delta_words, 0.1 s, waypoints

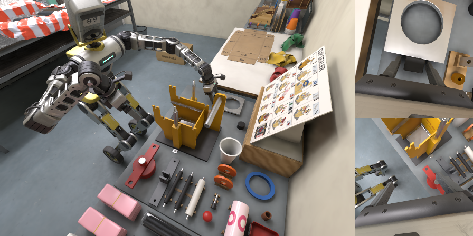R -208 466 475, 29 93 23, 61 0 -79, 110. L 207 727 808, 38 91 -19, -45 0 -89, 64. Base. Camera 749, -3 74 67, 100 5 0

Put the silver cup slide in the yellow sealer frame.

R down 1 tipaway 0 L up 1 away 1 close 40 B500500500
